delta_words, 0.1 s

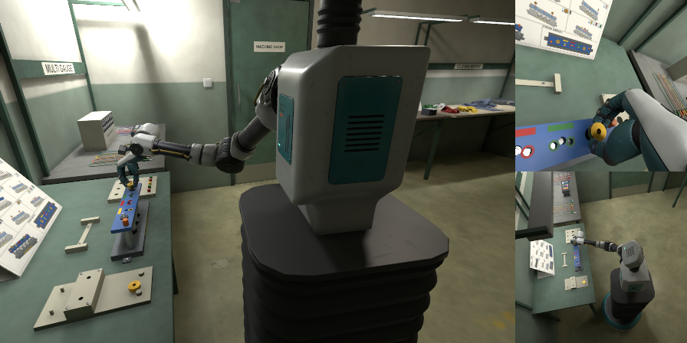R -492 421 915, 0 100 -1, -94 0 34, 21, tips 15 28 124, 24 64 125, 7 64 125, -10 43 55, -22 42 51. Base. Camera 555, 0 38 93, 100 0 0

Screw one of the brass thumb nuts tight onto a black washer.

R left 3 away 1 tipaway 0 close 15t500507498i500496498m500495498r500500500l501500500 B500500500
